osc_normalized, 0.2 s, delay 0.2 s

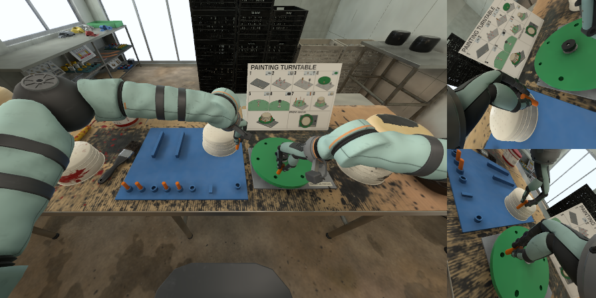R 415 -180 988, 0 1 -100, 86 51 1, 3, tips 11 29 105, 20 41 105, 6 47 105. L 525 -53 989, -1 1 -100, -86 51 2, 3, tips 14 -31 105, 21 -48 105, 5 -46 106. Base. Head 0 40. Camera 147 -2 1361, 67 0 -74, 0 -100 0

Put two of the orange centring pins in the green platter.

[0.013, -0.180, -0.007, 0.000, 0.000, 0.000, 1.00, 0.000, 0.000, 0.000, 0.000, 0.000, 0.000, 0.000, 0.000, 0.000, 0.113, -0.256, -0.003, 0.000, 0.000, 0.000, 1.00, 0.000, 0.000, 0.000, 0.000, 0.000, 0.000, 0.000, 0.000, 0.000, 0.000, 0.000, 0.000, 0.000, 0.000]
